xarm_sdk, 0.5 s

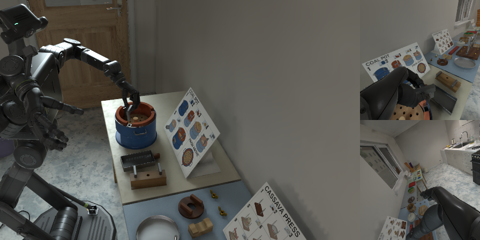R 297 -445 677, 89 -9 -46, -11 -99 -2, 96, tips 15 -12 123, 21 106 124, 4 106 125, -13 107 122, -28 104 102. L 353 234 256, 1 -51 -86, -97 19 -12, 7, tips 14 -36 125, 24 -57 126, 6 -58 125, -10 -43 56, -22 -41 51. Base. Camera 540 -1094 1194, 4 80 -60, 100 -1 5
right.set_servo_cartesian([297.1, -445.5, 677.3, -177.8, -62.9, -8.1])
right.set_gripper_position(850)
right.move_thumb(14.9, -12.1, 123.1)
right.move_index(21.1, 105.7, 124.2)
right.move_middle(3.9, 106.3, 125.3)
right.move_ring(-12.5, 106.7, 121.6)
right.move_little(-28.2, 104.4, 102.2)
left.set_servo_cartesian([353.4, 234.0, 256.5, -171.9, -29.8, -105.0])
left.set_gripper_position(62)
left.move_thumb(14.3, -35.7, 124.5)
left.move_index(23.7, -57.5, 125.7)
left.move_middle(5.7, -58.0, 124.8)
left.move_ring(-10.0, -42.9, 55.9)
left.move_little(-21.9, -41.5, 51.0)
base.move(0.0, 0.0, 0.0)

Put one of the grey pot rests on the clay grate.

right.set_servo_cartesian([297.9, -445.8, 677.1, -177.9, -62.8, -8.1])
right.move_thumb(14.9, -12.0, 123.1)
left.set_servo_cartesian([349.7, 265.5, 222.4, -172.1, -29.9, -106.8])
left.set_gripper_position(0)
left.move_thumb(16.5, -51.8, 119.1)
left.move_index(22.1, -48.6, 122.4)
left.move_middle(5.4, -51.1, 121.6)
left.move_ring(-10.4, -42.3, 56.0)
left.move_little(-21.2, -40.6, 51.9)
base.move(0.1, 0.2, 0.0)
